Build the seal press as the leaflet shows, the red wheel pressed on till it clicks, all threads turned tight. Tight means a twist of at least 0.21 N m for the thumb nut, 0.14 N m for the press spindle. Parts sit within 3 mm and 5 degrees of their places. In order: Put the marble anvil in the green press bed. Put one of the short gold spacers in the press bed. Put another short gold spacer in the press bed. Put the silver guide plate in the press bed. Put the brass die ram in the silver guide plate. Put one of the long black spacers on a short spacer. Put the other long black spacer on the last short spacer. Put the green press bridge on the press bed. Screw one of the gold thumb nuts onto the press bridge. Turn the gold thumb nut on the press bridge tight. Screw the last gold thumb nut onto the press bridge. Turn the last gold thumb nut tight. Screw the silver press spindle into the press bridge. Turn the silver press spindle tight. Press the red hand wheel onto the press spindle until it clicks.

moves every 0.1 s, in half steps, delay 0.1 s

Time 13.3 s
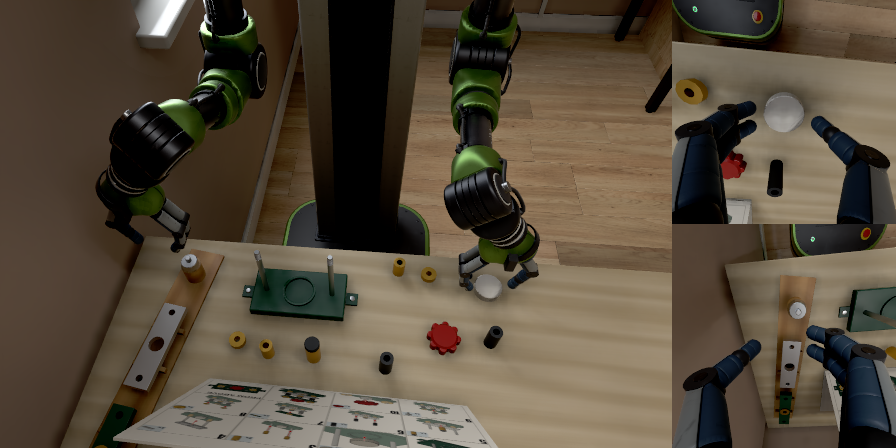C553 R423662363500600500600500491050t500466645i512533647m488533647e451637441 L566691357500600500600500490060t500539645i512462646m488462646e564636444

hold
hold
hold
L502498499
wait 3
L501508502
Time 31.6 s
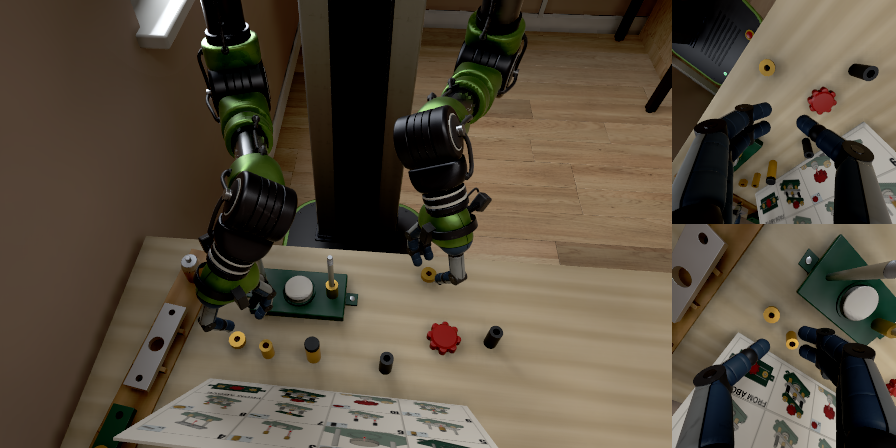C553 R462676332500600501580500561032t500475646i512524647m488524647e455636425 L538667350497600500553502416027t500523645i512478646m488478647e567636440

R531558475 L571472417500482494500
R514540491 L550478434499486496500
R504520499 L528486461
L513492482499496498500
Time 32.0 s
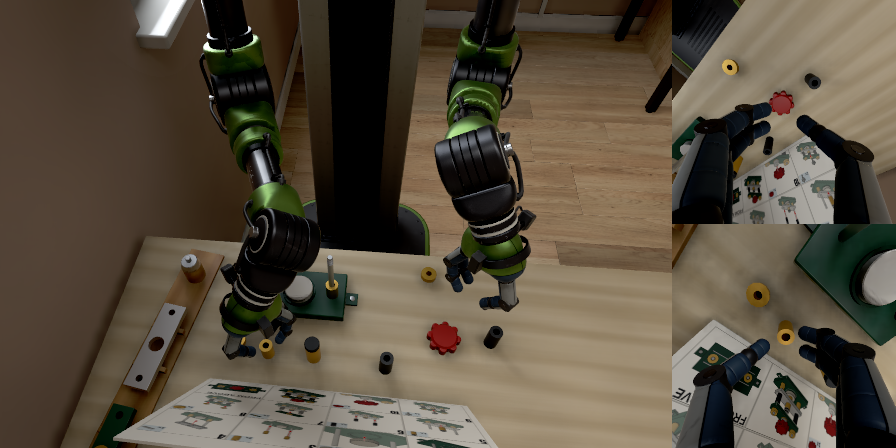C553 R467685327500600500578500563032t500475646i512524647m488524647e457635421 L551663337499600500562501422027t500523645i512478646m488478647e561637430

R499500503500498500500
R499498503
hold
hold
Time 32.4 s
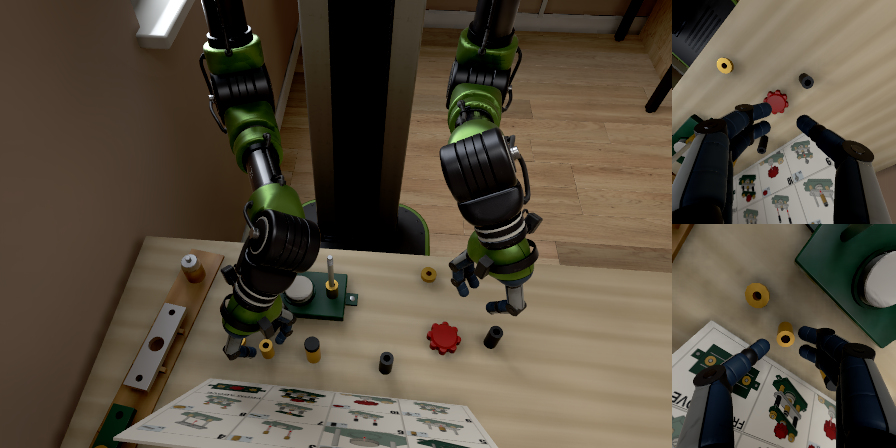C553 R467686327500600500577500563032t500475646i512524647m488524647e457635421 L552662335500600500563500422027t500523645i512478646m488478647e561637427

hold
L498498501
R498498501 L496498501
hold
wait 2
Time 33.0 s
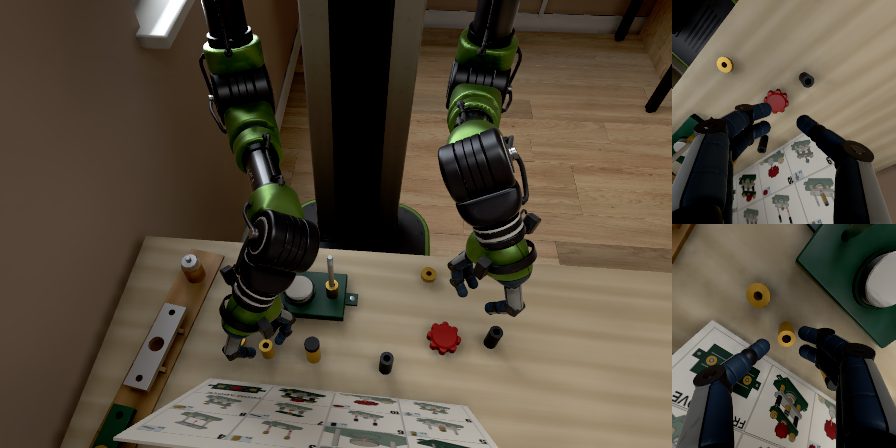C553 R467686327500600500577500563032t500475646i512524647m488524647e457635421 L551662335500600500563500422027t500523645i512478646m488478647e561637427

R499506503
R500512504
R500518504
R499520503
hold
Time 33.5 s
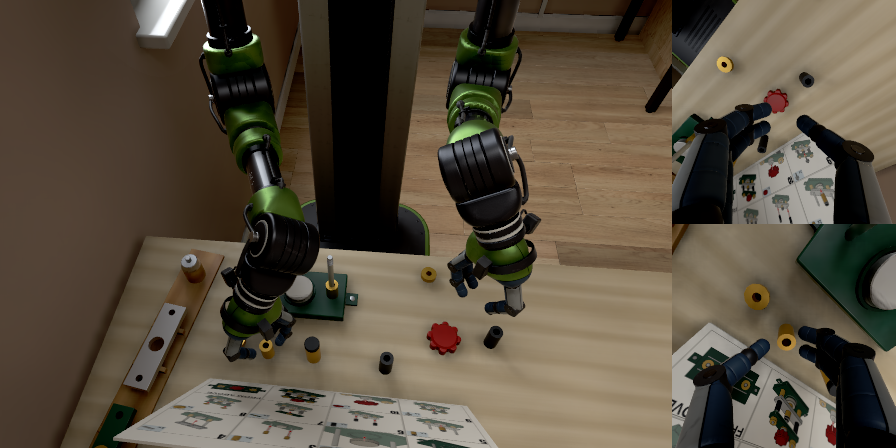C553 R467688327500600500577500563032t500475646i512524647m488524647e457635422 L551662335500600500563500422027t500523645i512478646m488478647e561637427

hold
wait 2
R501504502t500505500i500494500m500494500
R501506504
R501506504t500505500
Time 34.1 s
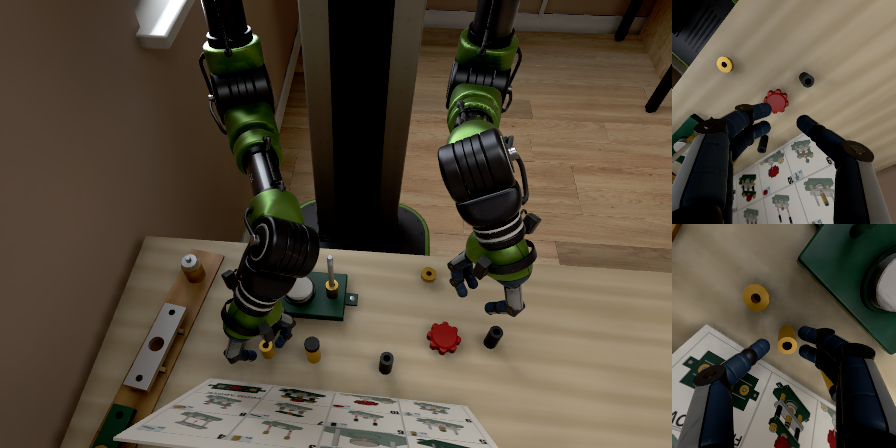C553 R467690327500600500577500563030t500476646i512523647m488523647e457635422 L551662335500600500563500422027t500523645i512478646m488478647e561637427

Rt500505500i500494500m500494500
Rt500505500i500494500m500494500
Rt500505500i500494500m500494500
Rt500503500i500494500m500499500
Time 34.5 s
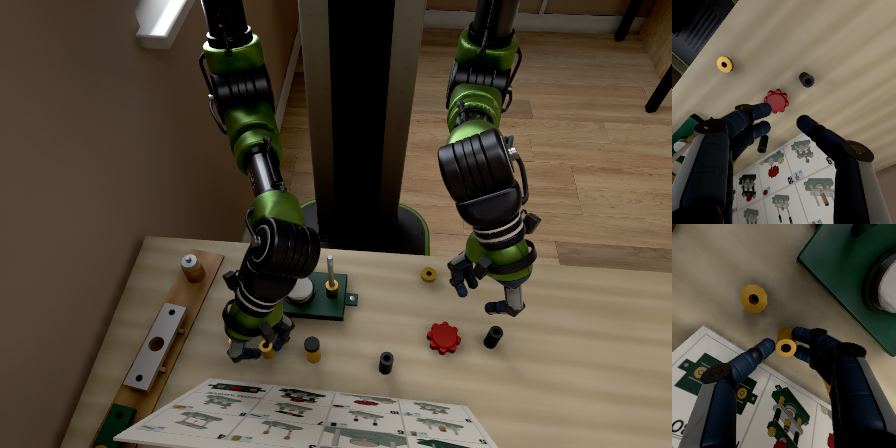C553 R467691328500600500577500563017t500483646i512516647m488516647e457635422 L551662335500600500563500422027t500523645i512478646m488478647e561637427

Rt500504499i500497499m500497499
Rt500509496i500495497m500493497
R501494502t500510496i500494497m500491497
R500472506m500492497
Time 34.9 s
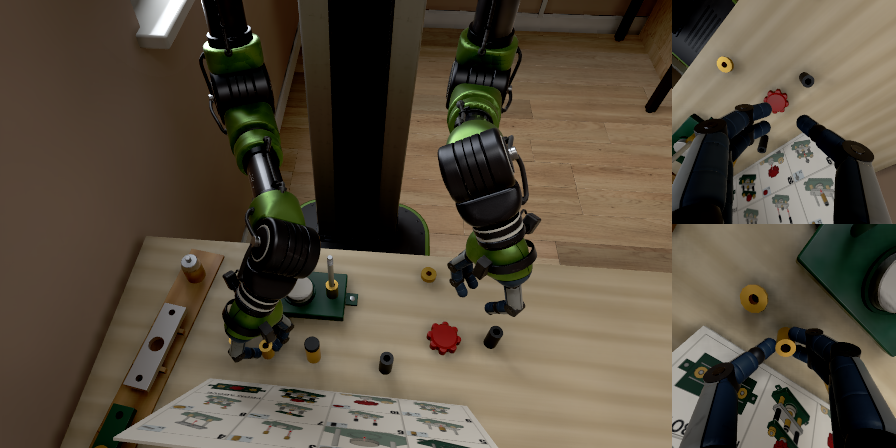C553 R467691328500600500577500563013t500484646i512513647m488515647e457635422 L551662335500600500563500422027t500523645i512478646m488478647e561637427

R501442513500498500500t500509497i500493498m500490497
R499410532502492499500
R497390555504486499500t500510496m500490496
R495384572503480497500t500512496i500492497m500489496
